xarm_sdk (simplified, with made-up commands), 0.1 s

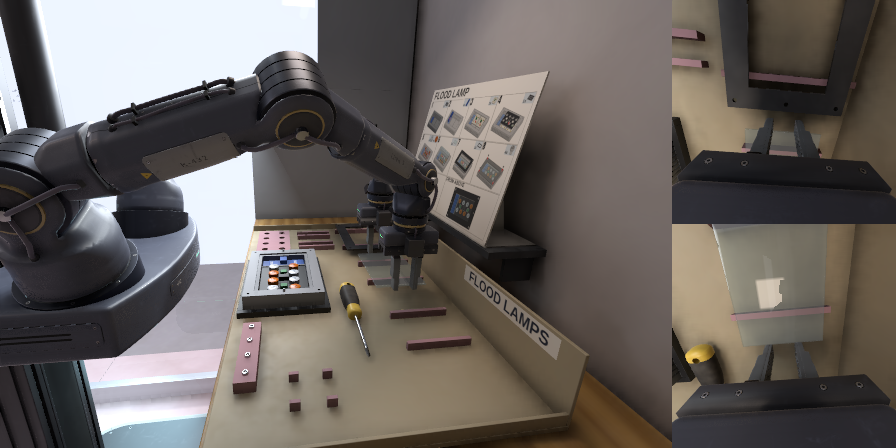R 617 -59 35, 0 -1 -100, 100 0 0, 30. L 615 143 34, 0 1 -100, 100 0 0, 30. Base. Camera 369 -672 365, 15 94 -30, 99 -15 2
right.set_servo_cartesian([617.2, -58.6, 34.7, -179.7, 0.5, 90.1])
right.set_gripper_position(231)
left.set_servo_cartesian([615.3, 143.1, 34.2, 180.0, -0.7, 90.1])
left.set_gripper_position(229)
base.move(0.0, 0.0, 0.0)

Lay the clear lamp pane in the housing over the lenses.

right.set_servo_cartesian([616.9, -55.0, 37.4, -179.7, -0.1, 90.1])
left.set_servo_cartesian([615.1, 139.2, 36.8, 180.0, -0.1, 89.9])
